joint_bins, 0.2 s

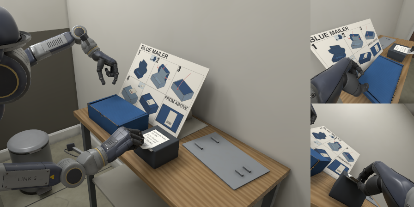R joints 17 -35 -7 106 -25 26 20, 421 -197 887, 85 -1 -53, 53 0 85, 0, tips 16 39 123, 24 52 125, 7 52 125, -10 40 63, -21 39 57. L joints 48 51 -57 79 79 -78 -7, 535 162 948, -25 -43 -87, -86 51 -1, 15, tips 15 -25 124, 15 -68 125, 6 -44 75, -10 -40 66, -21 -39 59. Torso joints 590. Base. Camera -6 -762 1402, 58 67 -46, 76 -64 4

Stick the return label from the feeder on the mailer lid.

124 125 129 140 127 119 130 0 128 128 128 128 128 128 128 127 128 128 128 127 128 129 127 128 128 128 129 128 128 128 41 128 128 128 128 128 128 128 128 128 128 128 128 128 128 128 128 128 128 128
